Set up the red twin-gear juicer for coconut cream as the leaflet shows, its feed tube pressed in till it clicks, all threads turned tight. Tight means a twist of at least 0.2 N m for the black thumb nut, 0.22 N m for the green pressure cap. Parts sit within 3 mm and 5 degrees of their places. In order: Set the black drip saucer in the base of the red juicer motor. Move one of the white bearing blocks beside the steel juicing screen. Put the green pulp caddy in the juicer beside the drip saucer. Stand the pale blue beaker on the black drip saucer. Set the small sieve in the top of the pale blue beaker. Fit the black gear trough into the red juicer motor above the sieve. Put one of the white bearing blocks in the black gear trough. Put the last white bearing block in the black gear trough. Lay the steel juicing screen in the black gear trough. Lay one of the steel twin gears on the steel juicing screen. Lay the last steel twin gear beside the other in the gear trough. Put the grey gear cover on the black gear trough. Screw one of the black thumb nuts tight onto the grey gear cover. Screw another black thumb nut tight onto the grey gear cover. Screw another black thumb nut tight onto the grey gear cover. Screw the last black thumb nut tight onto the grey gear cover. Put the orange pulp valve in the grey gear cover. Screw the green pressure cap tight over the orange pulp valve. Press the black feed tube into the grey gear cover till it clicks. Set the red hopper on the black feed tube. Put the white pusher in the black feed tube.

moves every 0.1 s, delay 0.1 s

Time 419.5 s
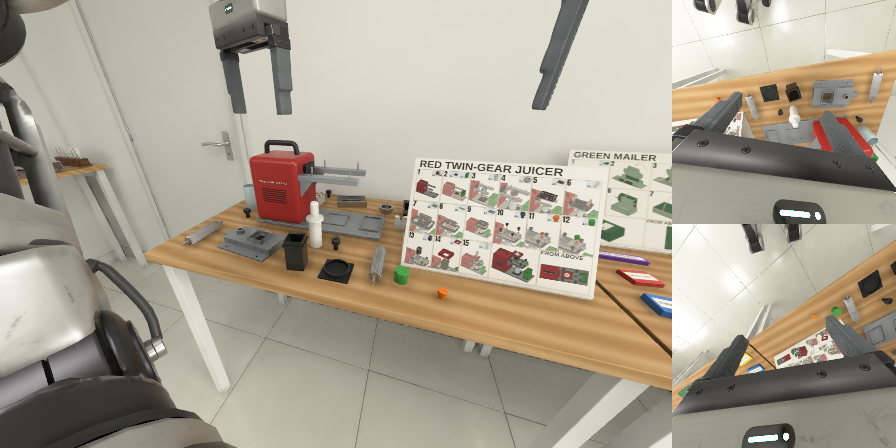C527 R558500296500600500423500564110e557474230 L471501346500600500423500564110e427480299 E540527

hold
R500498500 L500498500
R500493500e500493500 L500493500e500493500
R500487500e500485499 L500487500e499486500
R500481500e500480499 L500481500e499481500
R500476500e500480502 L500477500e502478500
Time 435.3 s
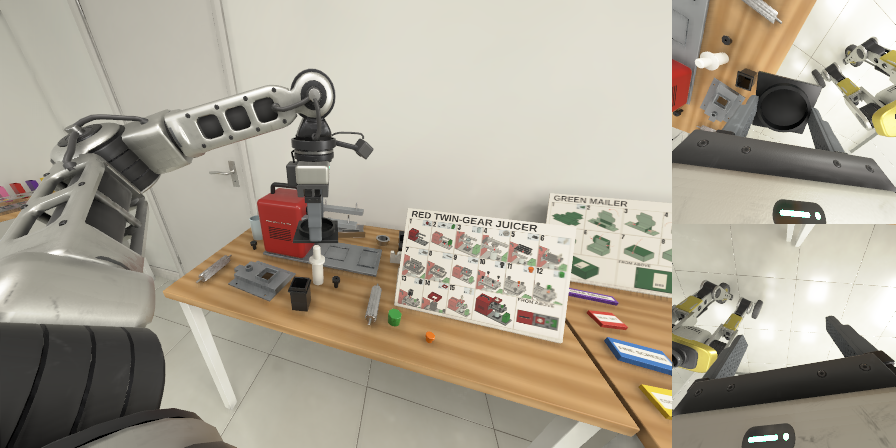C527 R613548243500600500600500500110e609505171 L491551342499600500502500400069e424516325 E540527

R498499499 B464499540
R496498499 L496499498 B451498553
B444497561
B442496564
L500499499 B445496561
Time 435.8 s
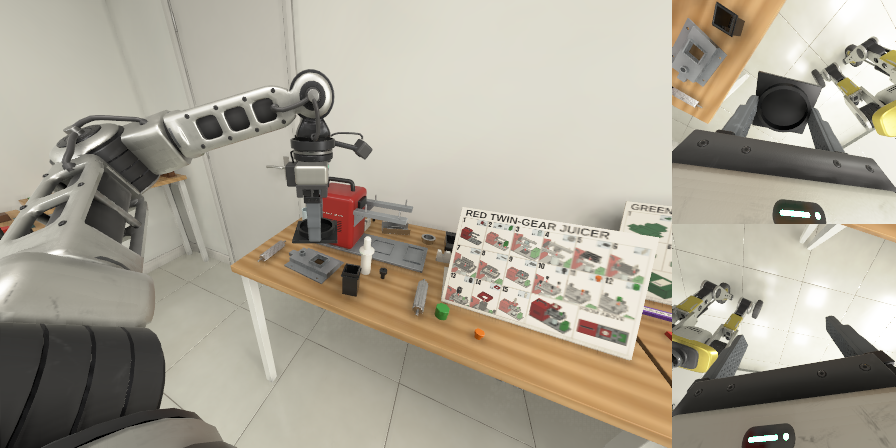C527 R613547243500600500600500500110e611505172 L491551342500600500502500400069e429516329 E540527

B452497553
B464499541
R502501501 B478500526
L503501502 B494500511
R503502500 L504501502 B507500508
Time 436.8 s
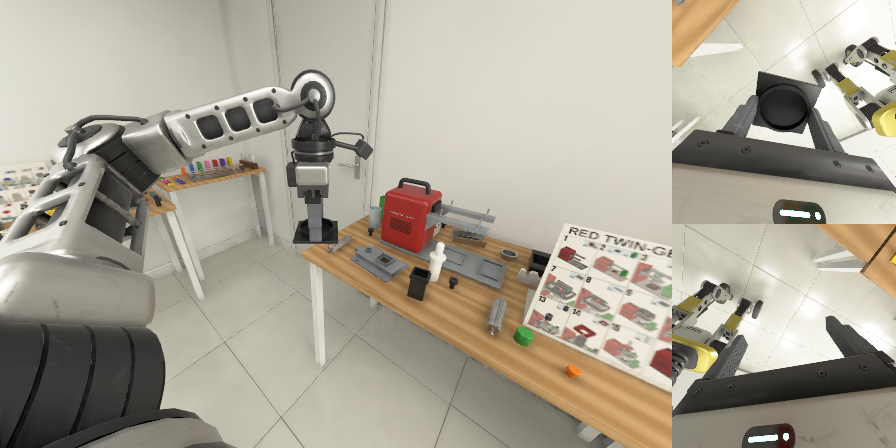C527 R613547243500600500600500500110e607505167 L491551342500600500502500400069e425516325 E540527

B559504565
B563505570
R500500502 B566505572
B567504573
B567504573
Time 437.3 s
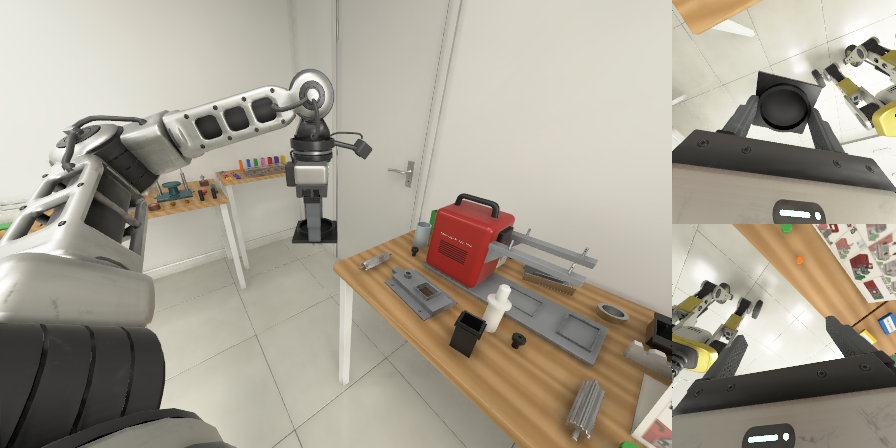C527 R613547243500600500600500500110e610504172 L491550342500600500502500400069e424516325 E540527

B564504570
R499500500 B560504565
B554503559
B546503551
B538502542
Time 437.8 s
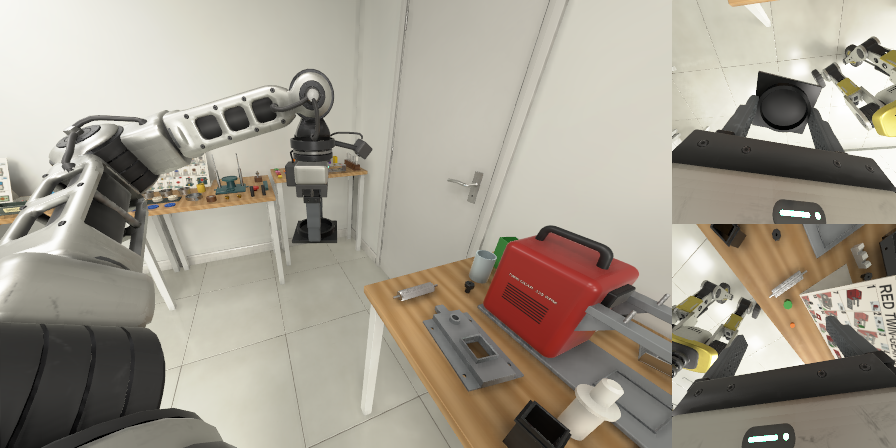C527 R613548243500600500600500500110e609504172 L491551342500600500502500400069e424516325 E540527

R499499498 B529501531
L500499499 B518500520
B508500508
R499499497 L500499498 B502500498
B501500489
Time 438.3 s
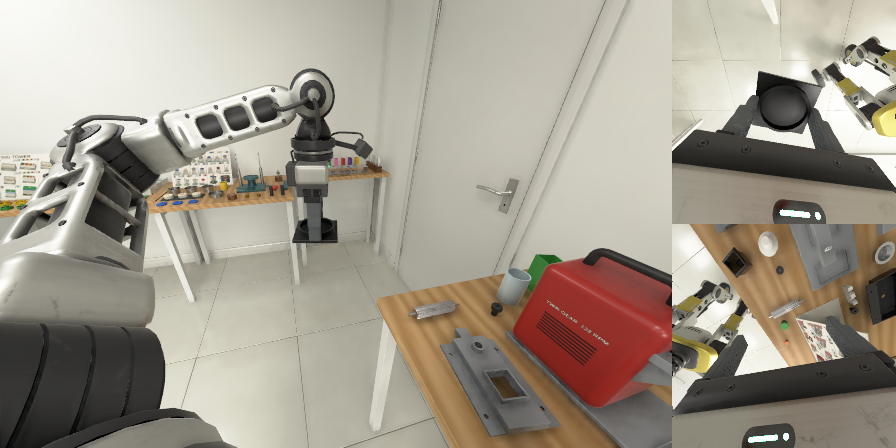C527 R613547243500600500600500500110e610505173 L492550342500600500502500400069e424516325 E540527

L501500500 B504500480
B507500471
R501501500 B509499463
L501500500 B510499455
B512499448
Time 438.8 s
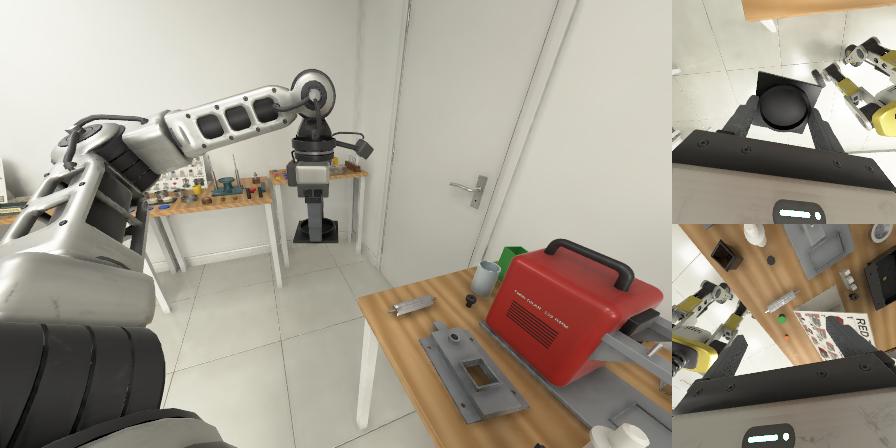C527 R613547243500600500600500500110e610505172 L492551342500600500502500400069e425516326 E540527

R501500499 B513500442
B514500436
L501500500500501500500 B515499430
B516498426
B517499423
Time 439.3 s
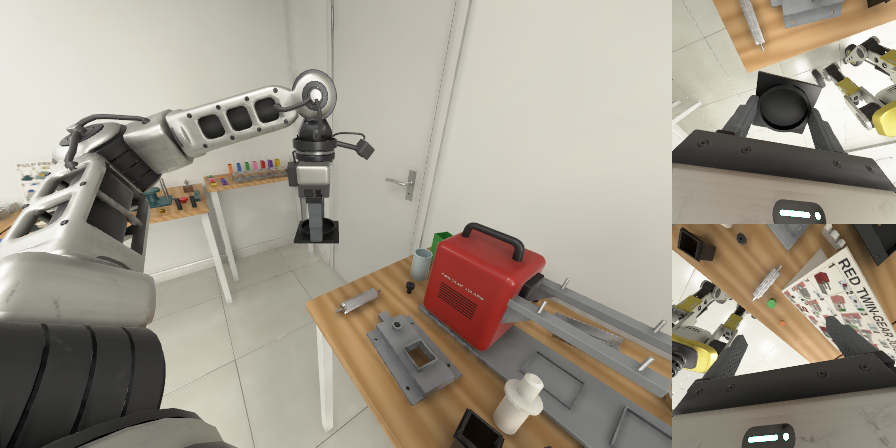C527 R613548242500600500600500500110e610505174 L492551342499600500501500400069e421516323 E540527

B517499420
B518499418
R500500499 B518498417
B518498417
B517499419
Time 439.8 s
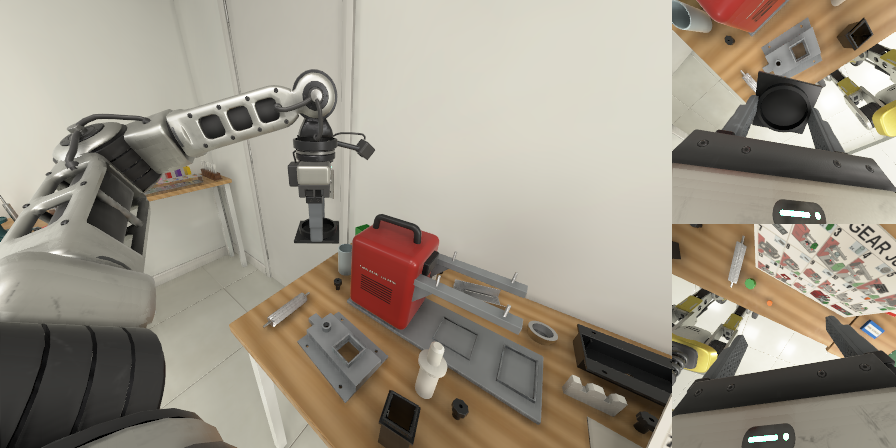C527 R613548242500600500600500500110e610505174 L492551342499600500501500400069e421516323 E540527

B517499421
B517499424
B516499427
B514499432
B513499438
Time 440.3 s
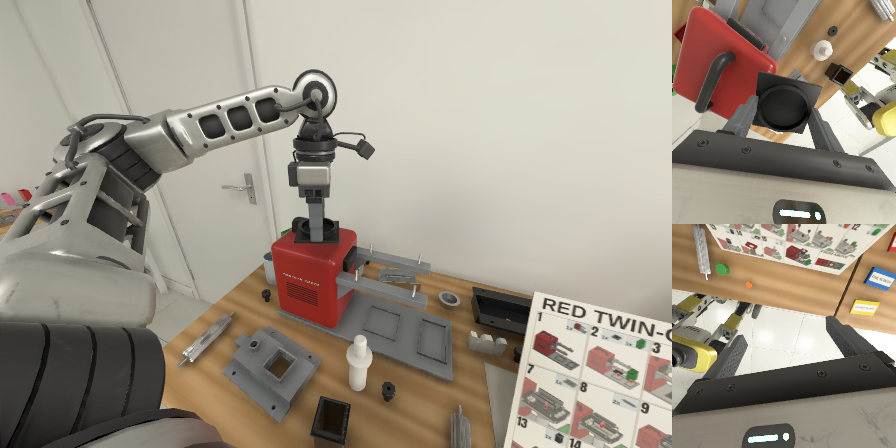C527 R613548242500600500600500500110e610505171 L492551342499600500501500400069e425516326 E540527

R499500500 B512499444
B511500451
R500500501 L499499500 B509500458
B507500466
B506500475
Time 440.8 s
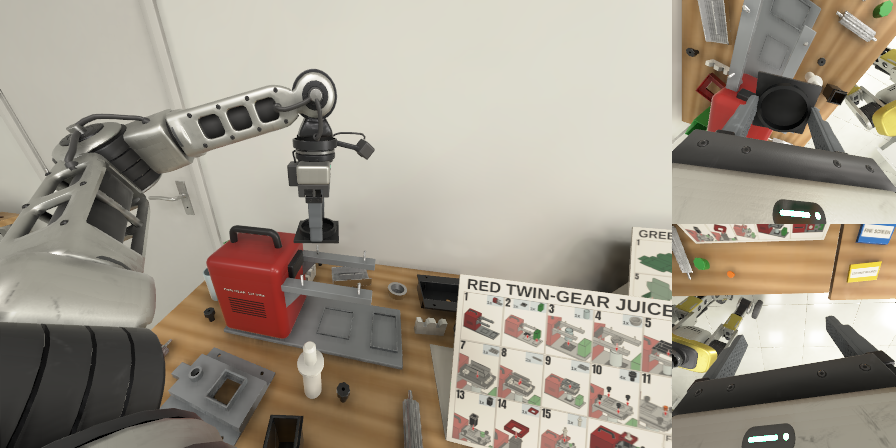C527 R613548243500600500600500500110e610505171 L492550342499600500501500400069e425516326 E540527

B504500483
R499500501 L499501500500499500500 B502500492
hold
L499500500
hold
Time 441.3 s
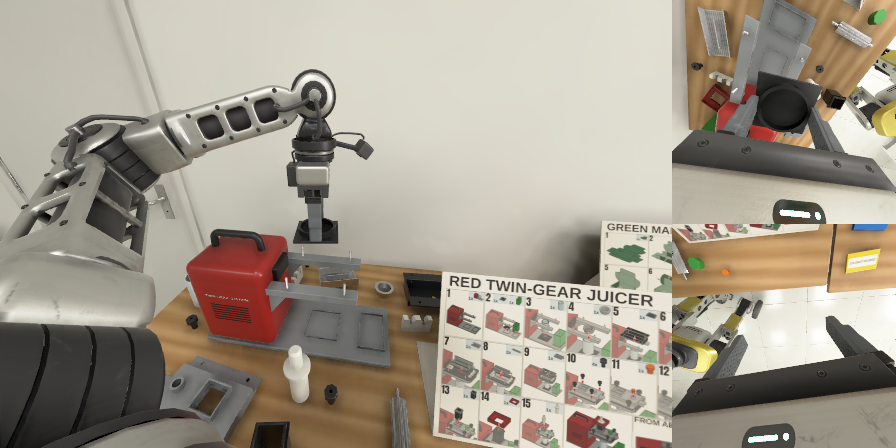C527 R613547243500600500600500500110e610505172 L492551342499600500502500400069e425516326 E540527

hold
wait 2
E494512
E482535
E469559
E464569
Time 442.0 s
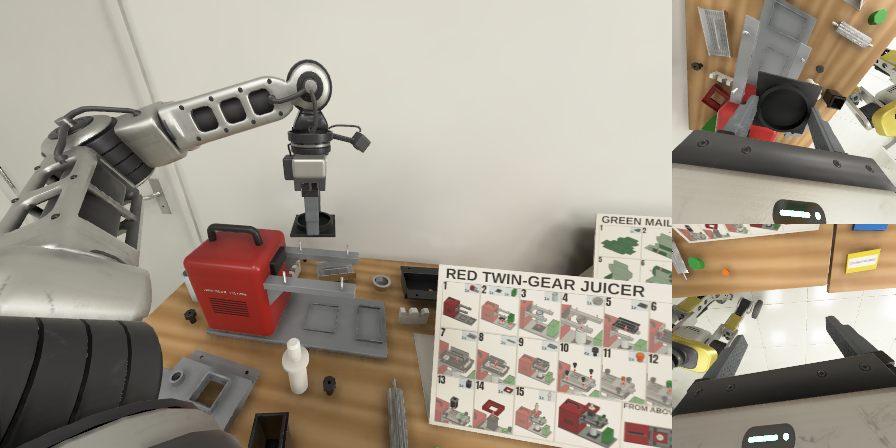C532 R612546248500600500600500504110e612503177 L487549342499600500506500400069e421514323 E538532

E471556
hold
hold
hold
hold
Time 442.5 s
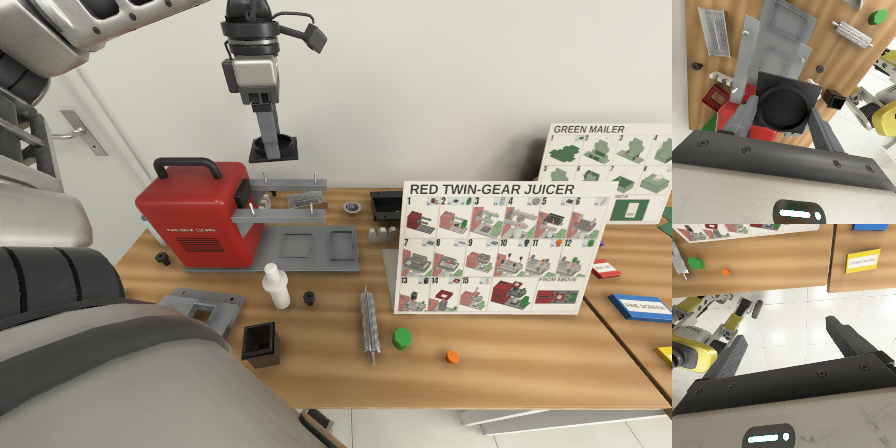C545 R609540263500600500599500516110e617498193 L473543342499600500518500402069e410509315 E531545

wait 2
L501498500
L506490498
L513484495500501500500
L524493490500503500500
L534508487500504500500
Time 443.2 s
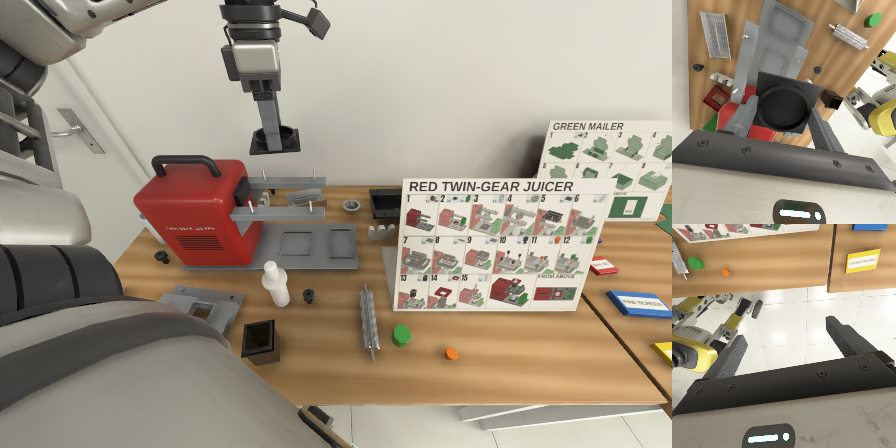C545 R609540263500600500599500516110e617498193 L477539341500600500517500401069e414505317 E531545

L543524490500505500500
L547534498500506499500e533495516
L545539513499506499500e537499517
L539540527500506499500
L531543533500505499500
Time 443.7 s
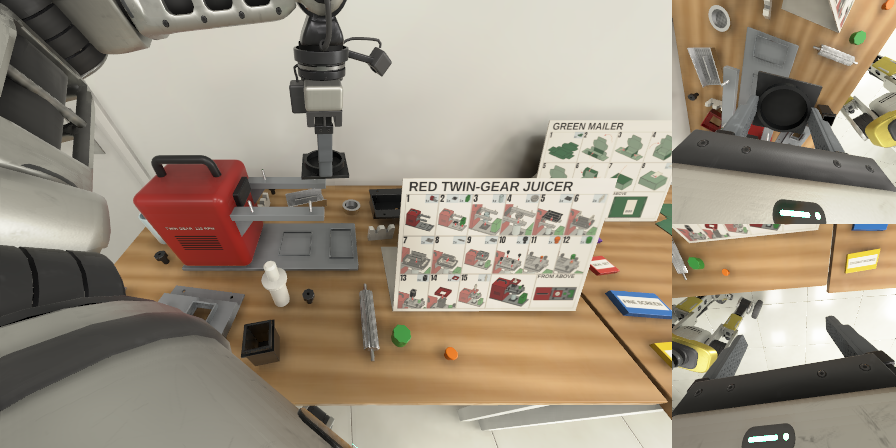C545 R609540263500600500599500516110e617498193 L500554341499600499507499400069e432504326 E531545

L524547532501504499500
L515555522
L507561512501501500500
L501564505e509523507
L499565502e506523505
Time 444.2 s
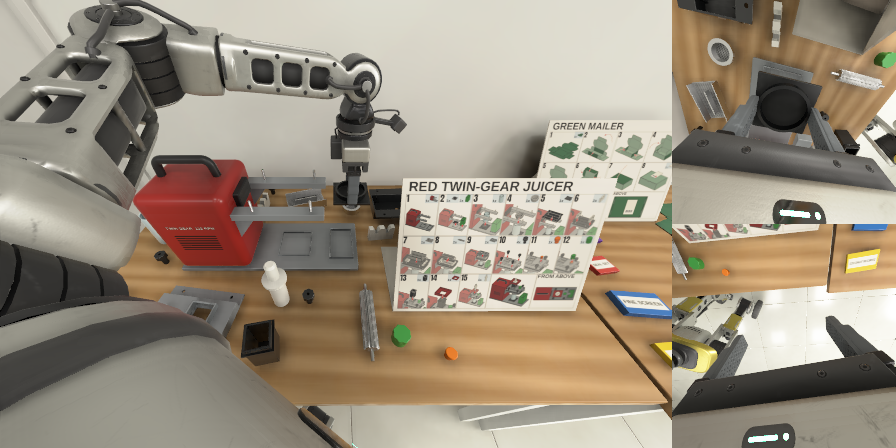C545 R609540263500600500599500516110e617498193 L509583353499600500502500400069e443515331 E531545

L499565501e508527505
L499562501e509527504
L499552501
L497538500
L488520499
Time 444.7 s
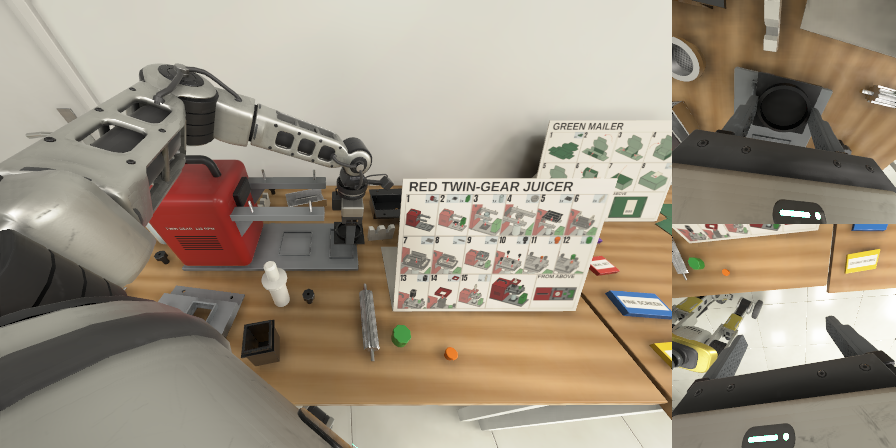C545 R609540263500600500599500516110e617498193 L509616353499600500502500400069e448529333 E531545

L477507500
L467500500
L462500500
L461500500
L461500500
